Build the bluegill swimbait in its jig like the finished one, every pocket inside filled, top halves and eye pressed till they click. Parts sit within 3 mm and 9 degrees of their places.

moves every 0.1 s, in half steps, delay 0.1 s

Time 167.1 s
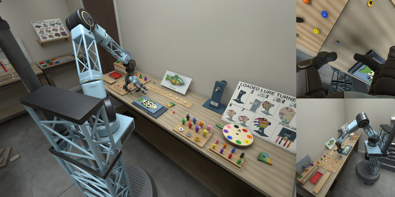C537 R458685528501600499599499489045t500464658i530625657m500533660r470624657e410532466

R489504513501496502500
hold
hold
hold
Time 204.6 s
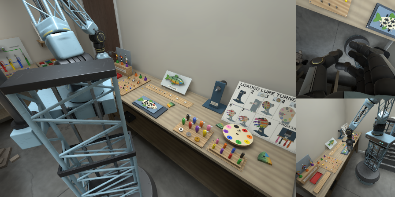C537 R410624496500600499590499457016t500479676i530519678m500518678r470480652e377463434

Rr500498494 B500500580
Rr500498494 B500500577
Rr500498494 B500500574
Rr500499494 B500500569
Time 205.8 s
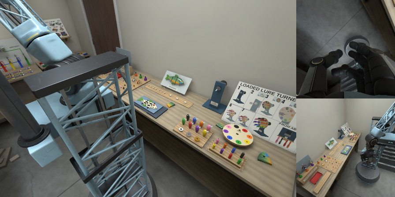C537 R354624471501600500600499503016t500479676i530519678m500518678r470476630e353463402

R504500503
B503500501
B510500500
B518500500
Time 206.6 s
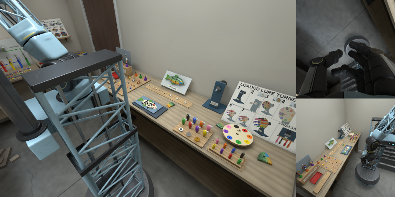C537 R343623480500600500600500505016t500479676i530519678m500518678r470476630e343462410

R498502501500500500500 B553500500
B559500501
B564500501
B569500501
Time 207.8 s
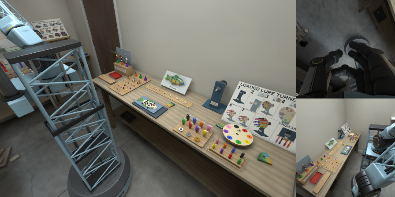C537 R280624536500600500600500505016t500479676i530519678m500518678r470476630e280462466

B571500501
B568500501
B563500501
B558500501
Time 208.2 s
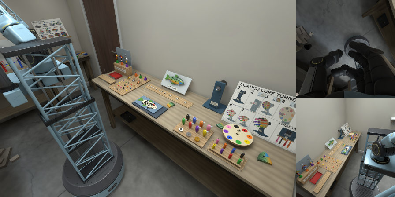C537 R259624554500600500600500505016t500479676i530519678m500518678r470476630e259462484

B552500501
B546500500
B539500500
B532500500
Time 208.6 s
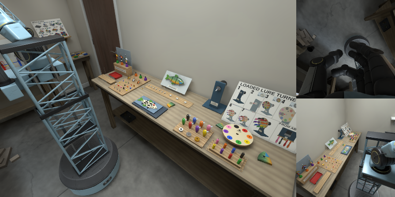C537 R244624567500600500600500506016t500479676i530519678m500518678r470476630e245463497

B525500501
B517500500
B509500500
B503500497
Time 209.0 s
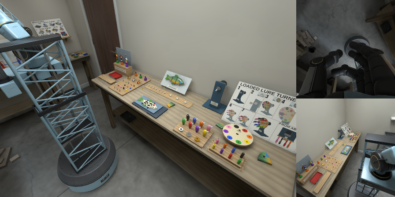C537 R238624572500600500600500506016t500479676i530519678m500518678r470476630e239463502

B500500492
B499500482
B500500472
R504500503 B500500463
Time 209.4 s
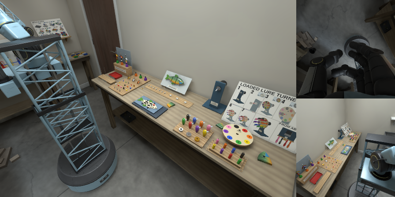C537 R243624575500600500600500501016t500479676i530519678m500518678r470476630e241463506

B500500455
B500500447
B500500440
B500500434
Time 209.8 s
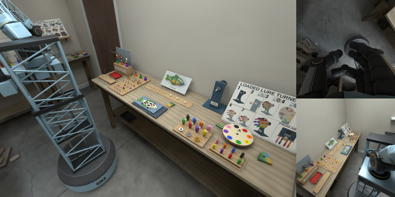C537 R259624585500600500599500487016t500479676i530519678m500518678r470476630e247462517

B500500428
B500500424
R501500502 B500500420
B500500418
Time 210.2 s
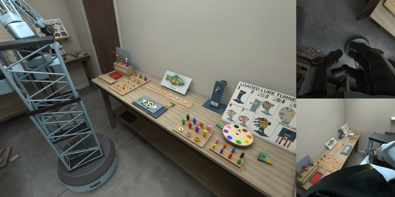C537 R284624595500600500594500467016t500479676i530519678m500518678r470476630e258462531

B500500417
R502500499 B500500417
B500500417
B500500419
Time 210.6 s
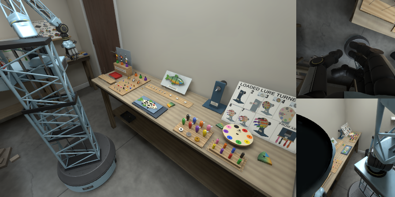C537 R314624600500600500584500446016t500479676i530519678m500518678r470476630e273462544

B500500423
B500500427
B500500432
B500500438
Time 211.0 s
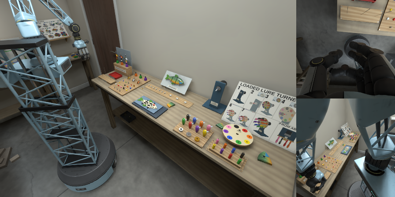C537 R341624598500600500571500430016t500479676i530519678m500518678r470476630e289462551

B500500445
R498498501 B500500453
B500500461
R498500501 B500500470
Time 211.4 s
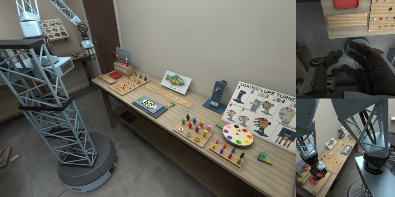C537 R358623594500600500561500420016t500479676i530519678m500518678r470476630e301462555

B500500479
R497500499 B500500489
hold
hold
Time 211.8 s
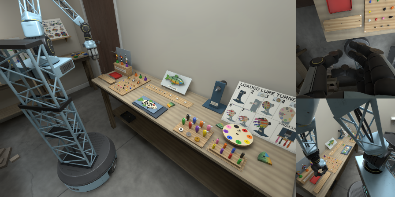C537 R363623592500600500557500418016t500479676i530519678m500518678r470476630e304462555

hold
hold
B503500500
B511500500
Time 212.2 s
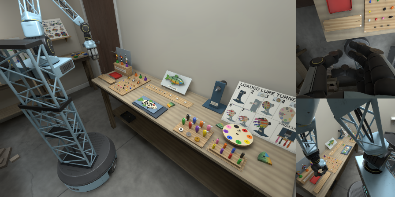C537 R363623593500600500557500418016t500479676i530519678m500518678r470476630e304462556

B518500500
B516500500
hold
hold
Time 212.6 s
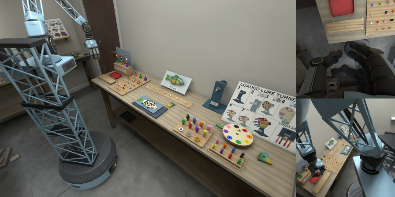C537 R364624599500600499557499418016t500479676i530519678m500518678r470476630e305462561

hold
hold
hold
hold
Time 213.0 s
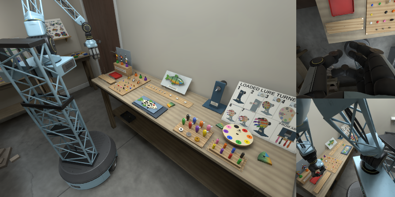C537 R364624598500600500557500418016t500479676i530519678m500518678r470476630e305462561

hold
R514478504500502500500
R530458509500504500500
R563454515500510500500
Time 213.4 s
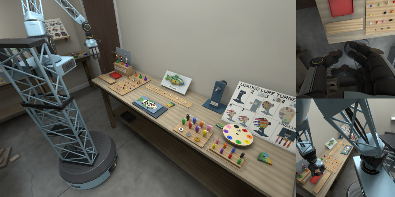C537 R366619599500600500556500417016t500479676i530519678m500518678r470476630e305461559

R595468523500514500500
R621484533500520500500
R629492536500524500500
R630500533500528500500
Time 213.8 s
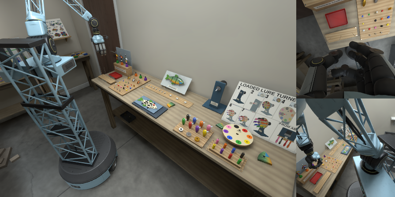C537 R388615604500600500545500411016t500479676i530519678m500518678r470476630e313466567

R629506531500528500500
R630512533502530499500
R630514533502530499500e568566565
R629516531501532497500e570570564
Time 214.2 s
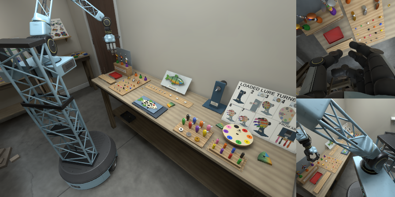C537 R414616611499600499526500403016t500479676i530519678m500518678r470476630e328478581

R628520532501532497500e578572558
R628524532502532499500e584574549
R628528532502530499500
R628530532502530499500
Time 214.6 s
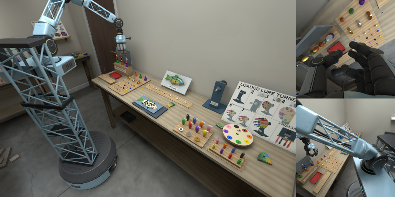C537 R440621617499600499504499400016t500479676i530519678m500518678r470476630e345494592

R626532533501528497500
R625538532503526496500
R622544531504524498500
R619554530504522498500
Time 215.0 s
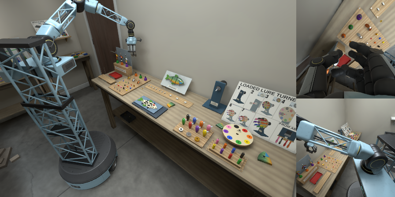C537 R465629624499600499485499401016t500479676i530519678m500518678r470476630e365512597

R611566528502518499500e595604502
R578590521501512497500
R541614512
R512626505504502498500
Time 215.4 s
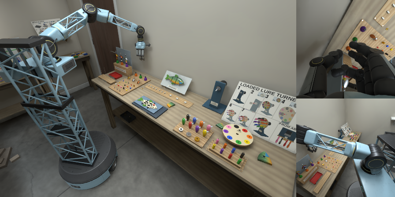C537 R482646628499600498476498403016t500479676i530519678m500518678r470476630e381532597

R501628502
R498620501e516570507
R498602501e508564507
R496560502
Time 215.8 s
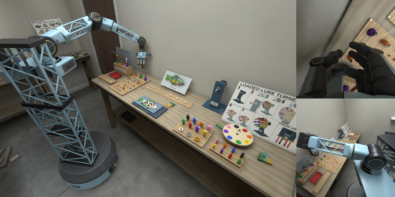C537 R482670628499600499476499403016t500479676i530519678m500518678r470476630e386547598

R498522501
hold
hold
hold
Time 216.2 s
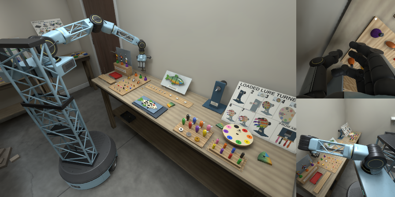C537 R482673628499600500476500403016t500479676i530519678m500518678r470476630e386549598

hold
hold
Re511486491
Re523470480
Re529464475
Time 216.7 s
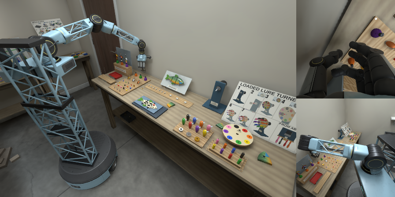C537 R482673628500600500476500403016t500479676i530519678m500518678r470476630e388546597

Re530464472
Re530468472
Re530472472
Re533472468
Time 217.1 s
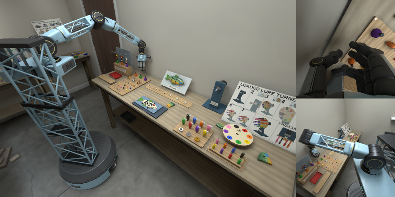C537 R482673628500600500476500403016t500479676i530519678m500518678r470476630e394539591

R500500500e533472465
Re533478468
Re530480467
Re532482466
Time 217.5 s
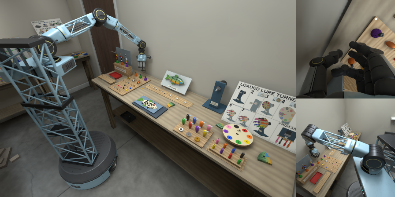C537 R482673628500600500476500403016t500479676i530519678m500518678r470476630e401535585

Re532484466
Re532488466
Re523492476
R498498501
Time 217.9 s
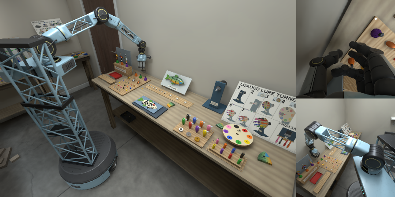C537 R482673628500600500476500403016t500479676i530519678m500518678r470476630e406532579

hold
hold
hold
R488506520
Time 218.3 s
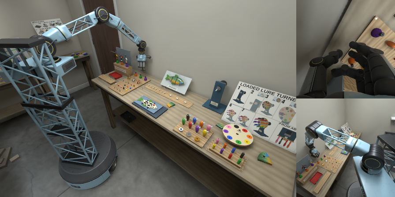C537 R482673628500600500476500403016t500479676i530519678m500518678r470476630e407532578

R473512542
R456518561
R448518563
R441516562
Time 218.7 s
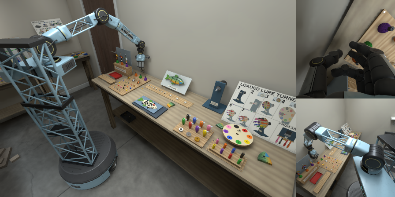C537 R476675637500600500476500403016t500479676i530519678m500518678r470476630e402536584

R438514562
R436512563
R436514563e463510528
R435514561e465514528
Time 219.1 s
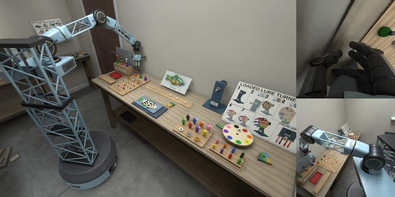C537 R464678649500600500476500403016t500479676i530519678m500518678r470476630e394538591

R435514561e463514528
R435514561e463516528
R437514560
R445512553
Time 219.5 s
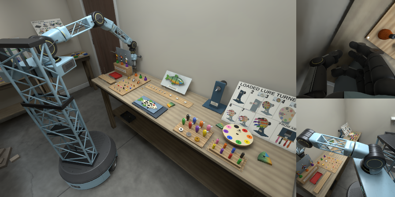C537 R451681662500600500476500403016t500479676i530519678m500518678r470476630e387542597

R456510545
R473506526
R490500510
hold
